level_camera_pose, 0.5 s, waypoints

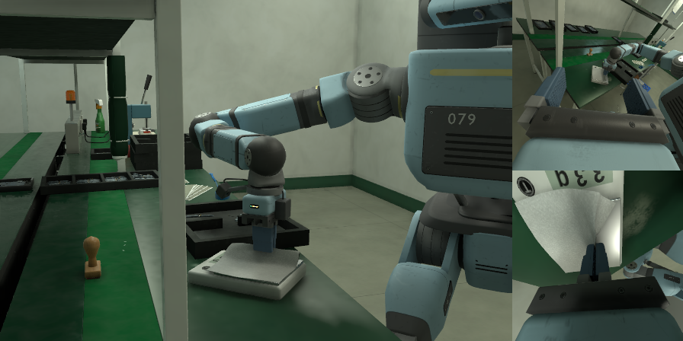R 17 324 981, 0 100 0, 41 0 91, 2. L 354 18 637, -89 7 44, 43 -15 89, 94. Camera 391, 0 18 98, 100 0 0
R504581495500600500541500591002 L589505409411507544543485589094

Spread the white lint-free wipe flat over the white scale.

R503585493500600500541500591000 L588505409
